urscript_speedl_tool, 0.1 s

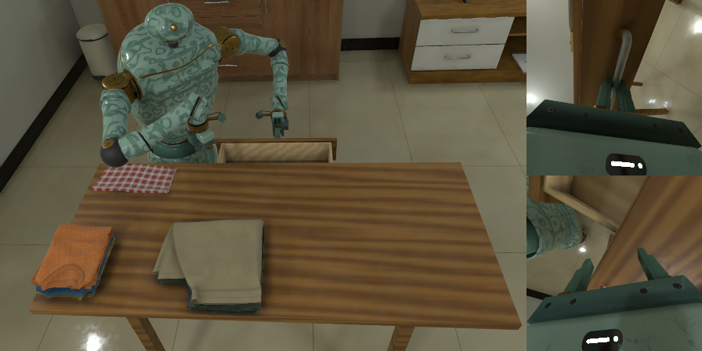R -278 1014 1144, 0 100 0, 62 0 -78, 79. L -19 1153 1347, -7 25 -97, 1 97 25, 12. Base. Camera 1827, -5 70 71, 100 7 0

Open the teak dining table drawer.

speedl(in_tool([0.000, 0.000, 0.000, 0.00, 0.00, 0.00]), a=5) # right
rq_move(72) # right
speedl(in_tool([-0.001, 0.007, -0.027, 0.00, 0.00, 0.00]), a=5) # left
rq_move(255) # left
set_base([0.000, 0.000, 0.00])
